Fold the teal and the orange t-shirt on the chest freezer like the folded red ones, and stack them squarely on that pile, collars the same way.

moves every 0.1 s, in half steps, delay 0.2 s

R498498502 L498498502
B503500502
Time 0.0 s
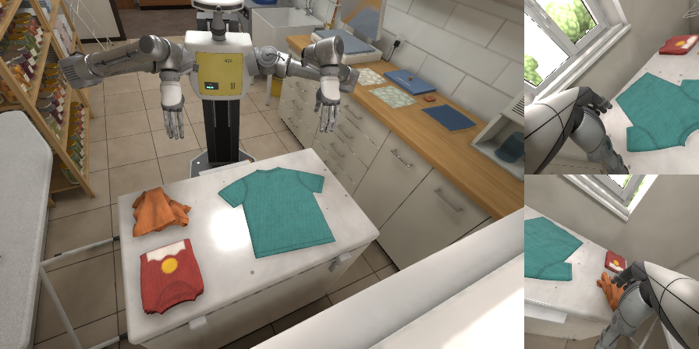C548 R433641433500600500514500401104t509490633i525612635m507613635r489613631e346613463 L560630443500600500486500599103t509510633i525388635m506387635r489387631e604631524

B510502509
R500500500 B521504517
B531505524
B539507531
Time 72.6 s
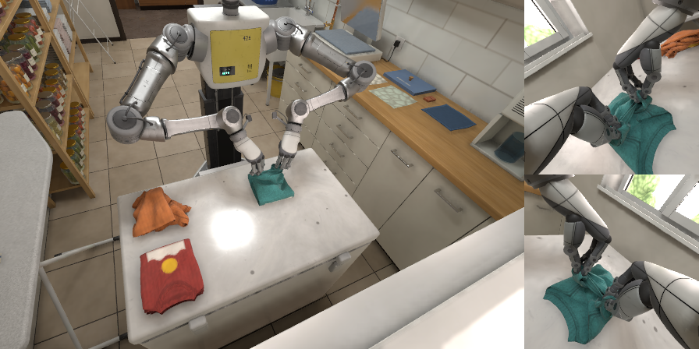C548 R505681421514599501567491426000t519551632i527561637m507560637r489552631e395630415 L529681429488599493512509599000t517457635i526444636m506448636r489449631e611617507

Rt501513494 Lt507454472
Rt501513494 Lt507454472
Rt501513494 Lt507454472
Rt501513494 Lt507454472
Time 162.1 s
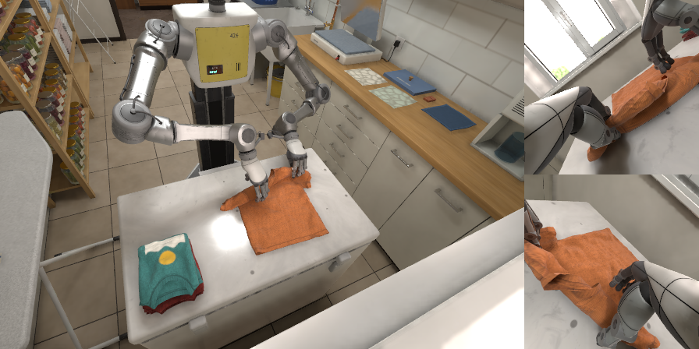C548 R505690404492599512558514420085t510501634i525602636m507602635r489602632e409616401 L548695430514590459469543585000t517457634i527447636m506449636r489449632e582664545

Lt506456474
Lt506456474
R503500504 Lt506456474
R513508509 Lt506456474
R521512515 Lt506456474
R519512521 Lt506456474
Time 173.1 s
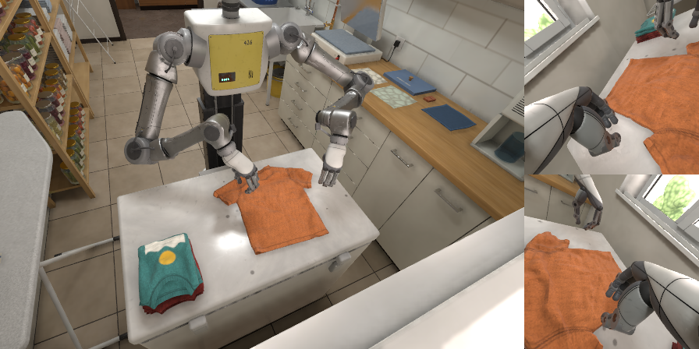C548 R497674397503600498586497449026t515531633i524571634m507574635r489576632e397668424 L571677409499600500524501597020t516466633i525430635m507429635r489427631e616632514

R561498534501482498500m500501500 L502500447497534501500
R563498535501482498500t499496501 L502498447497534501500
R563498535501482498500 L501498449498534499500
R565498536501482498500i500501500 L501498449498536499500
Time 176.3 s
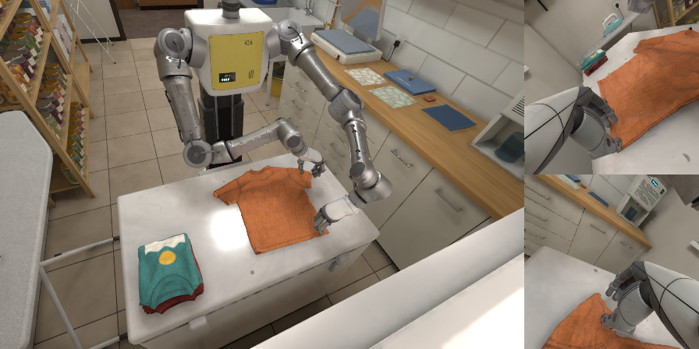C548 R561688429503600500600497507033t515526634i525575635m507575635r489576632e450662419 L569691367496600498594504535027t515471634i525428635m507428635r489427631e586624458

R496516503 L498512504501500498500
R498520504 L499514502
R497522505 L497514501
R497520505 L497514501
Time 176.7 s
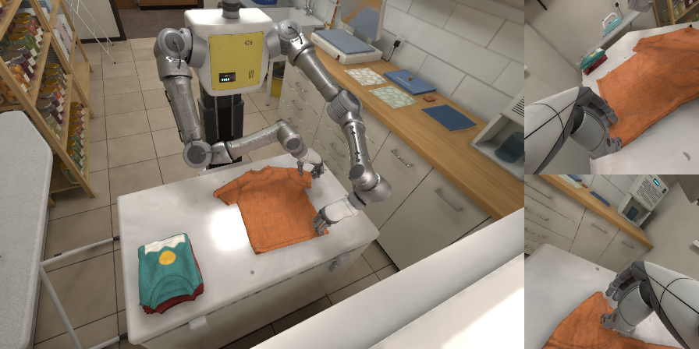C548 R561691429503600500600497508033t515526634i525575635m507575635r489576632e449663420 L569693367496600499594504535027t515471634i525428635m507428635r489427631e584625457

R498518504 L496512503
R499514502 L498508504
R499510502 L498506504
hold
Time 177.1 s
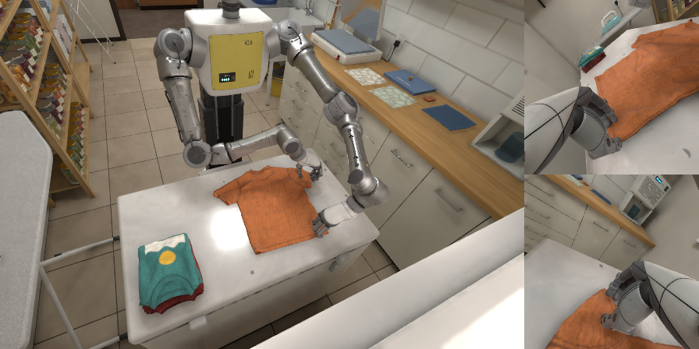C548 R561696430503600500600497508033t515526634i525575635m507575635r489576632e449664421 L569697366497600499594503535027t515471634i525428635m507428635r489427631e581626456

hold
hold
R497500501
L496500503
R497502501
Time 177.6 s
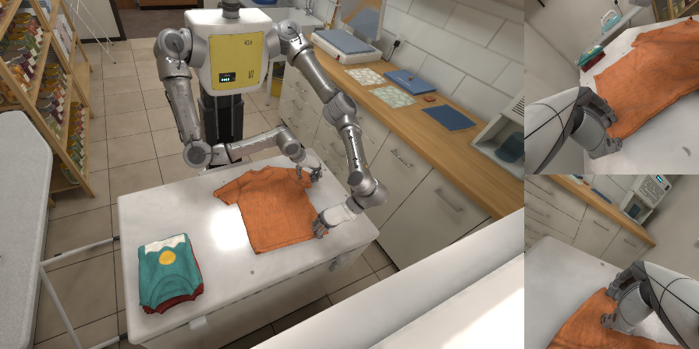C548 R561698430503600500600497508033t515526634i525575635m507575635r489576632e449665422 L569698366497600499594503535027t515471634i525428635m507428635r489427631e580626455

L495500504
R497502501 L497502505
R499504502
Lr500501500
L498504504t500495499i499502500m500501500r500505500
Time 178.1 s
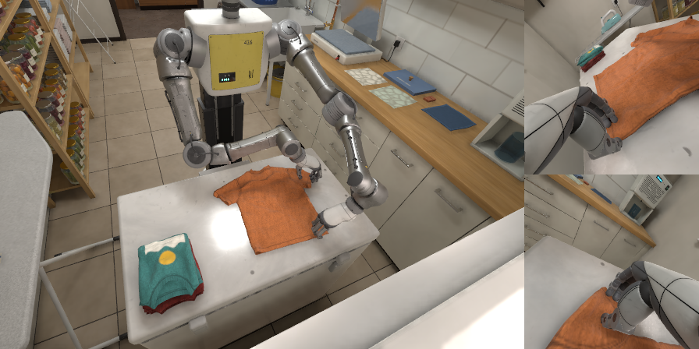C548 R561698430503600500600497508032t515527634i525575635m507575635r489576632e449665422 L569698366497600499594503535027t515471634i525428635m507428635r489427631e580626455

Lt501490498i499505499m500502499
R497504501 Lt501487497i499507498m500503499
Lt500491498i500505499r500502500
Lt499498500i500502500r500502500
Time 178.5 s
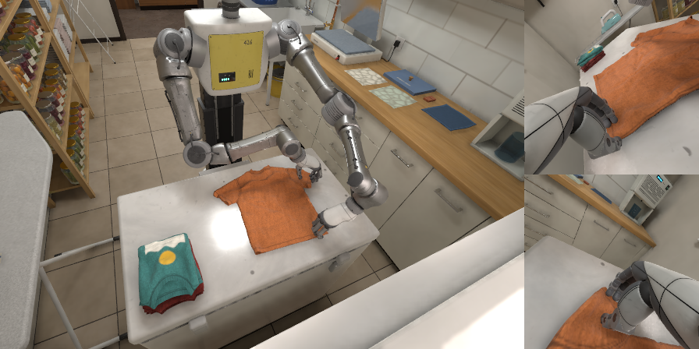C548 R561698430503600500600497508032t515526634i525575635m507575635r489576632e449665422 L569698366497600499594503535022t516468633i524429635m507429635r489431632e579626454

Lt499503501i500499501m500500501
Ri500499500m500499500r500498500 Lt499501501i500500501m500501501r500502500
R495504502t501504500i500495500m500496500r500495500 L497502505t501486495i499508498m500505499
R493506501r500495500 L495502504t503471487i498517494m499510497r500502500
R493506501i500495500m500496500r500494500 L495502504t504466482i498521491m499512496r500502500
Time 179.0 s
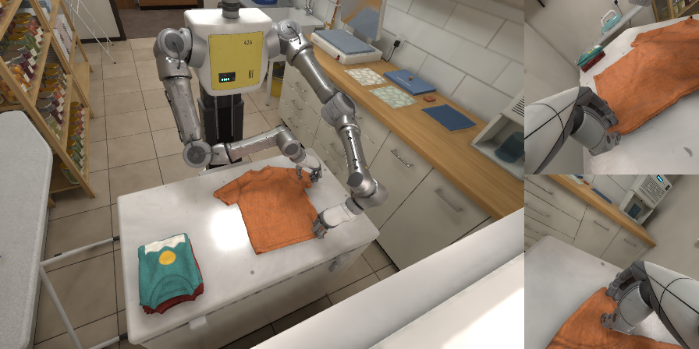C548 R561698430503600500600497508032t515527634i525575635m507575635r489575632e449665422 L569698366497600499594503535013t517462632i524433634m507431634r489434631e579626454

R492504503t500503500i500495500m500496500r500494500 L494502504t503472485i498519492m499510497r500503500
R490504502t500503500i500495500m500496500r500494500 L495502502t503472484i498520491m500508497r500503500
R491504500i500495500m500496501r500494500 L494502504t503471483i497521491m500508497r500503500
R489506499t500502501i500495500m500496501r500494500 L492504503t503471483i497523491m500508497r500503500
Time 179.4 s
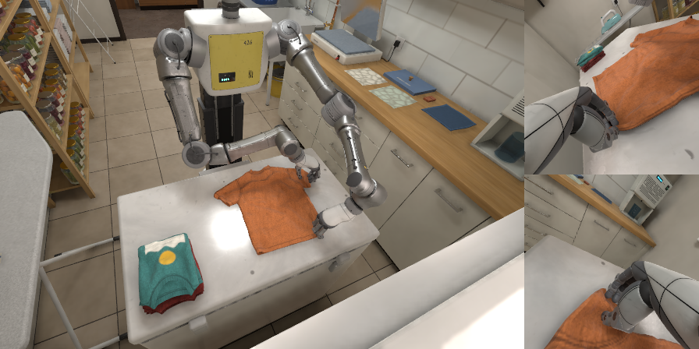C548 R560698430503600500600497508022t515531634i525569635m507570635r489568632e448665422 L568699366497600499594503535000t519452630i524437633m506439632r489436632e579626455

R489506499t500502501i500495500m500495500r500494500 L493504501t503471483
R489506499t500502501i500494500m500494500r500494500 L495504502t503470483i500524490m500509497r500502500
R491506500t500503501i500494500m500495500r500494500 L494502504t503471483m500511496r500503500
R493506501t500503501i500494500m500495500r500494500 Lt503471483
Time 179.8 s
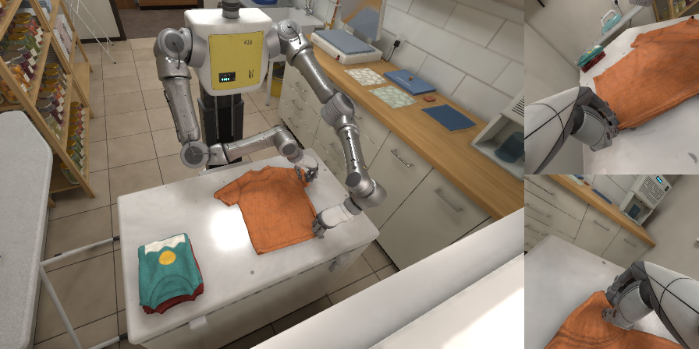C548 R558698430504600500600496508012t516536634i525563636m507564635r489561632e446666422 L567698365497600499594504535000t519450629i528441634m506440633r489440632e578626454

Rt501504501i500494500m500495500r500494499 Lt503471483i494521490m500512495r500503500
Rt501505500i499493499m500495500 Lt503471483i494522490
Rt501506500m500494500 Lt503471482i494523489
R497504501t501503499m500493499 Lt503470482i495524489m500513494r500501500
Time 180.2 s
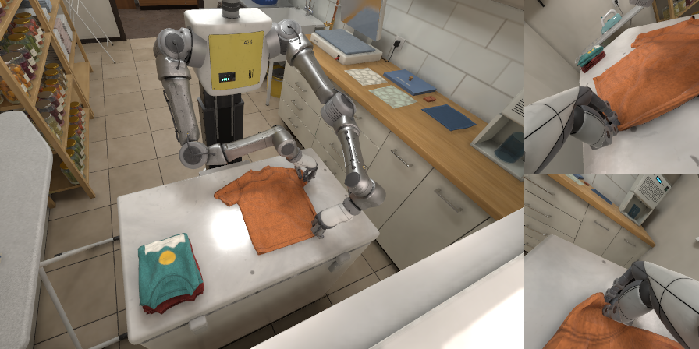C548 R558698430504600500600496508002t517540635i526558636m507559636r489554632e445666422 L567698365497600499594503535000t519448629i527440634m506440634r489443632e578626454

Rt502519494i497489496m499494497 Lt504470482
Rt505536484i494480491m499489494 Lt504470481m499513494
Rt507550471i492472485m498485491 Lt504469481i495526487r500501500
Rt507549471 Lt504469481
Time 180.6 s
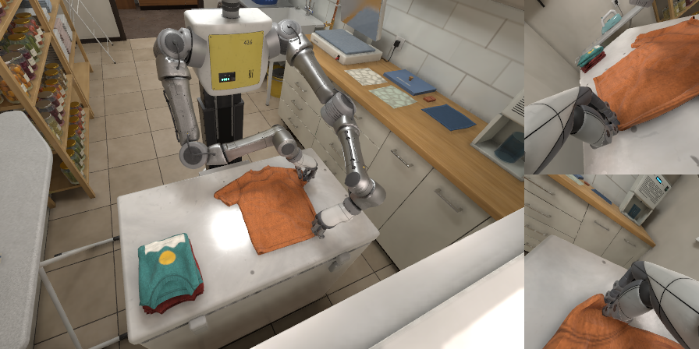C548 R558698430504600500600496508000t517540636i525554636m507556636r489551631e445666421 L567698365497600499594503535000t519448630i525439636m507440635r489445632e578626454

Rt507548472 Lt504469481
Rt507548472 Lt504469481
Rt507548472 Lt504469481
Rt507548472 Lt504469481i495527487
Rt507548472 Lt504469481
R495496502501498498500t507548472 L496502503501500498500t504469481m500513494r500501500
R493488501501496498500t507548472 L496498503t504469481
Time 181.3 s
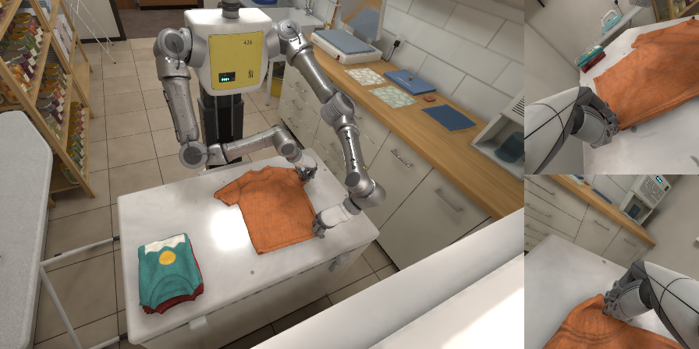C548 R557698430504600500600496508000t517542635i526554636m509556636r489551631e445666421 L567698365497600499594503535000t519448630i525438636m505441635r489445632e578626454

R491480500500496496500t507548472 L495494504502500496500t504469480m500514493
R487474498500494496500t507548472 L494492504503500495500t504469481i494527487
R486472497500494496500t507548472 L494488504501498494500t504469481
R484472496502492496500t507548472 L492486503501500494500t504470480
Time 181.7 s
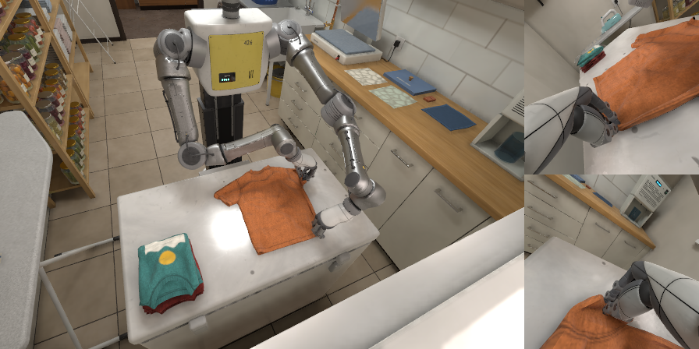C548 R557696430505600500599495510000t517542635i526554636m510556636r489551631e444665420 L566698365498600500594502535000t519447630i526438636m505442635r489446632e579626454

R479470496503492495500t507548472 L492486503502500492500t504470481i493529486r500501500
R476470494501492494500t507548472 L489486499502500492500t504470481
R472472493501490494500t507548472 L489486499502500492500t504470481
R471472490501490494500t507548472 L488488501505500491500t504470481m502512494
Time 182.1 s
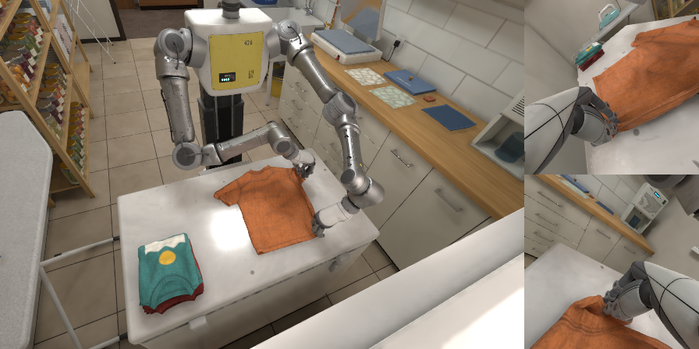C548 R553689429509600502598491515000t517542635i526554636m509556636r489551631e440663417 L566696365503600501594497535000t520446630i527438636m504444634r489447632e580625455

R470476489501490494500t507548472 L490490502505500491500t504470481
R467480490504490493500t507548472 L488494501503500490500t504470481
R463484490504488493500t507548472 L489496499503500490500t504470480r500501500
R460486486502488492500t507548472 L491496500503500490500t504470480i492530485m498515491
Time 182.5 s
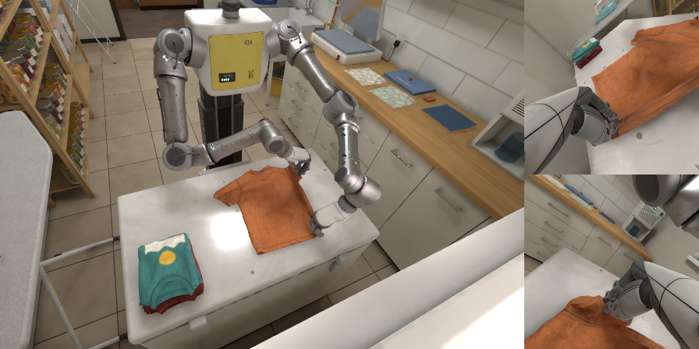C548 R548684426514599503596486523000t517542635i526554636m509556636r489551631e433661413 L564694364509599504593490535000t520445630i528438636m507442635r489447632e579623453

R458490485502488492500t507548472 L490494502503500490500t504470480
R457494487504488493500t507548472 L490496502503500490500t504470480m497516491
R460500486504488493500t507548472 L490498502503500490500t504470481
R462506487504488493500t507548472 L491500500503500490500t504470481
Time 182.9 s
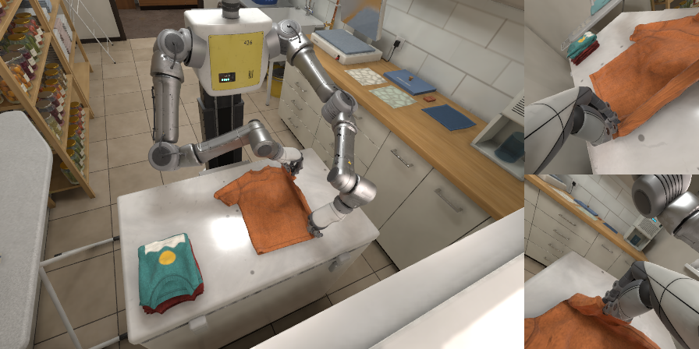C548 R540681423519598506593480531000t517542635i526554636m509556636r489551631e423658410 L562693364517598506592482534000t520445630i527438637m509440637r489448632e578622452

R463514488503490495500t507548472 L491502500504500493500t504470480
R465518489503490495500t507548472 L491504500504500493500t504470480
R469520491503490495500t507548472 L493504501502500492500t504470480
R475522492503490495500t507548472 L494504504502500492500t504470480
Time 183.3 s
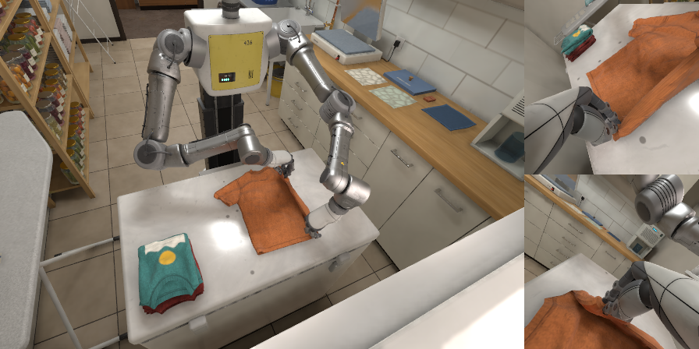C548 R532681421524597510589474537000t517542635i526554636m509556636r489551631e412656408 L561693363523597509591476534000t520445630i527437637m509440637r489448632e574621450

R480524494505492496500t507548472 L494504504501500494500t504470480
R482524495504494497500t507548472 L496504503501500494500t504470480
R486524497502494496500t507548472 L496504503t504470480
R487522498502494496500t507548472 L495504504502500496500t503470480
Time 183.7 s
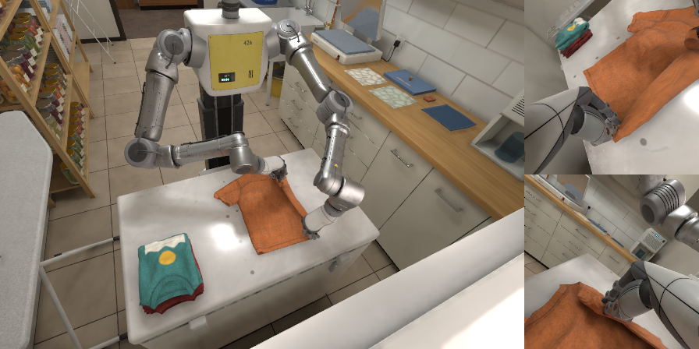C548 R526687418527595514585469543000t517542635i526554636m509556636r489551631e406655409 L560695363528595511589470533000t520445630i527437637m509440637r489448632e572621448

R489522499502494496500t507548472 L497504505502500496500t503470480
R492520498t507548472 L498504504t503470481
R496512500500498500500t507548472 L498502504501500498500t503470481
R499502502500498500500t507548472 Lt503470481
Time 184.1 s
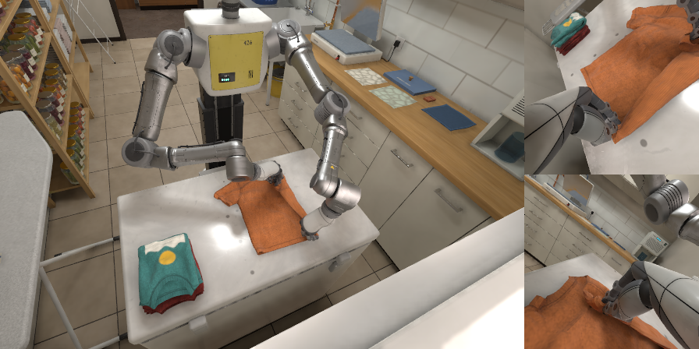C548 R523692417529594517582466547000t517542635i526554636m509556636r489551631e403656410 L559696363531594512588466533000t520444630i527437637m509440637r489448632e569621447

R501498503t507548472 Lt503471481i492531485
Rt507548472 Lt503471481
Rt507548472 Lt503471481
Rt507548472 Lt503470481
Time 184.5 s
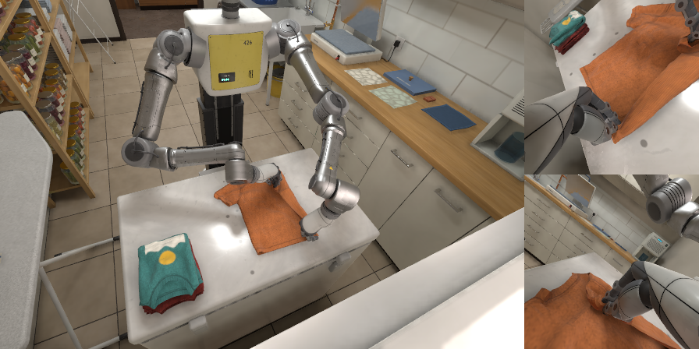C548 R522694417530594518581466548000t517542635i526554636m509556636r489551631e403656410 L559697363532594513588466532000t520444630i528437637m509439637r489448632e568621447

R501498503t507548472 Lt503470481
R503500504t507548472 Lt503470481m496518490
Rt507548472 Lt503470481
Rt507548472 Lt503470481
Rt507548472 Lt503471480m502507496
Rt507548472 Lt503471480m501502499
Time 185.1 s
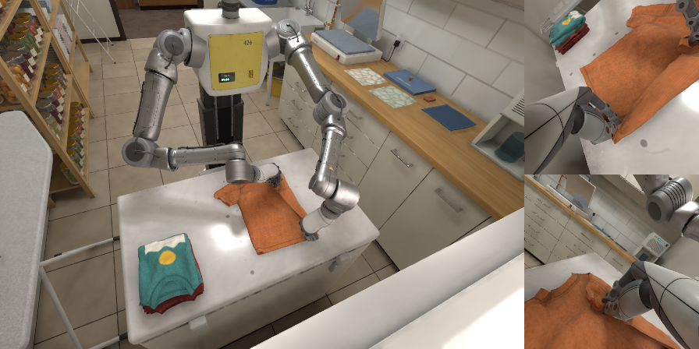C548 R523694417530594518581466548000t517542635i526554636m509556636r489551631e403657410 L559696363532594513588466532000t520443630i528437637m504452631r489449631e568621447

Rt507548472 Lt503471481
Rt507548472 Lt503471481i491532485m500503499
Rt507548472 Lt503471481m500502499
Rt507548472 Lt503471481
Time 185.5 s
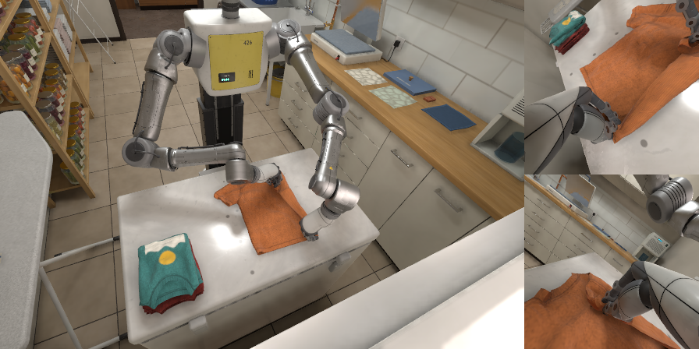C548 R523694417530594518581466548000t517542635i526554636m509556636r489551631e403657410 L559696363532594513588466532000t520442630i528436637m505454630r489448632e568621447

Rt507548472 Lt503471481i490533485m499504498
Rt507548472 Lt503471480
Rt507548472 Lt503472480i490533484
Rt507548472 Lt503471480
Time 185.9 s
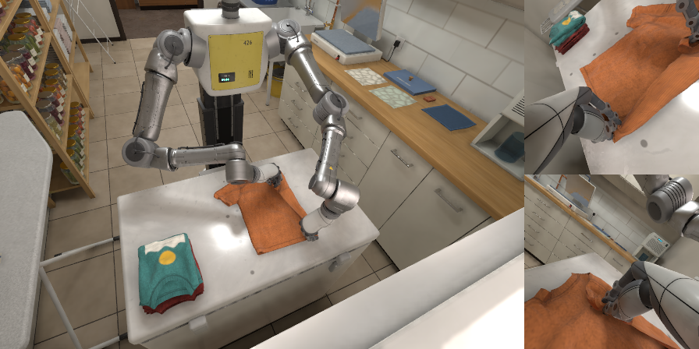C548 R523694417530594518581466548000t517542635i526554636m509556636r489551631e403657410 L559696362532594513588466532000t520441630i529437638m505455630r489448632e568621447

Rt507548472 Lt503472481
Rt507548472 Lt503472481
Rt507548472 Lt503472481
Rt507548472 Lt503472481
Rt507548472 Lt503472481
Rt507548472 Lt503472481
Rt507548472 Lt503472481
Rt507548472 Lt503472481
Rt507548472 Lt503472481
Rt507548472 Lt503472481
Rt507548472 Lt503472481
Rt507548472 Lt503472481
Rt507548472 Lt503472481
Rt507548472 Lt503472481
Rt507548472 Lt503472481
Rt507548472 Lt503472481
Rt507548472 Lt503472481
Rt507548472 Lt503472481
R499496502t507548472 L498496504t503472481
R499494502t507548472 L496490503499500497500t503472481
R499494502t507548472 L492486503500500496500t503472481
R497494501t507548472 L488486501501500494500t503472481
Rt507548472 L485490499501500494500t503472481
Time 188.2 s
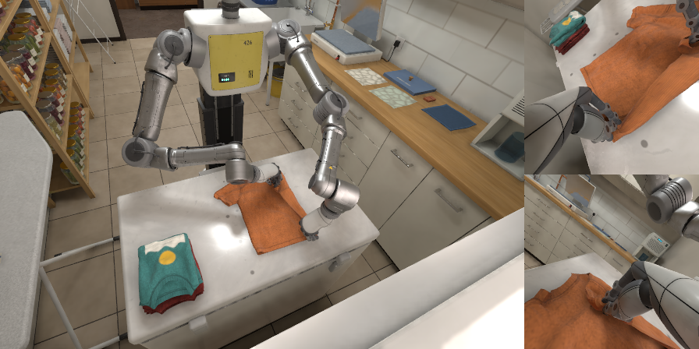C548 R523694417530594518581466548000t517542635i526554636m509556636r489551631e403656410 L559696362532594513588465532000t520441629i529436638m505457629r489449631e569621447

R497498501501500498500t507548472 L480496499502500492500t503472481
R497500501502500496500t507548472 L479500498502500492500t503472481
R496500500t507548472 L479502496502500492500t503472481
R496502503501500498500t507548472 L483504498501500494500t503472481
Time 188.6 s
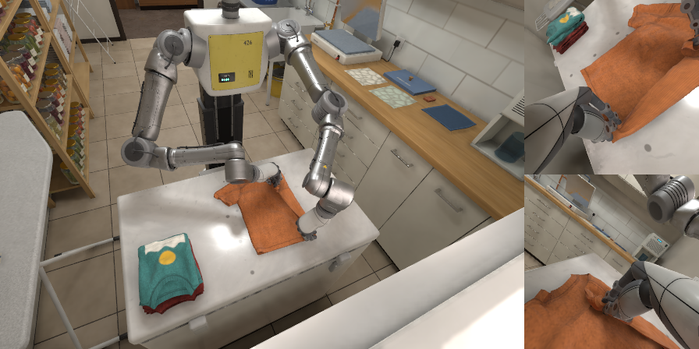C548 R522693417530594518581465547000t517542635i526554636m509556636r489551631e402656410 L556694361537592514586460532000t520441629i529436638m505457629r489449631e566620445

R496502503502500496500t507548472 L487506500501500494500t503472481
Rt507548472 L490506502t503472481
Rt507548472 Lt503472481
Rt507548472 Lt503472481
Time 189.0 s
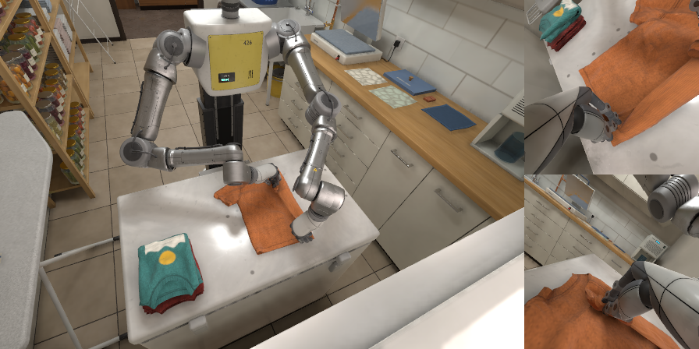C548 R521694416532593519580463547000t517542635i526554636m509556636r489551631e401657411 L552696360542589515584455532000t520441629i529436638m505457629r489449631e559620442

Rt507548472 Lt503472481
Rt507548472 Lt503472481
R502500501499500502500t506544476i492477488m496487493r500502501 L501498507499500502500t502476484i491530486m500498501r500497500
R503498499497500505500t502522489i497496497m497498496r500510501 L504494506498500508500t499496496i494515493m501488504r500488502
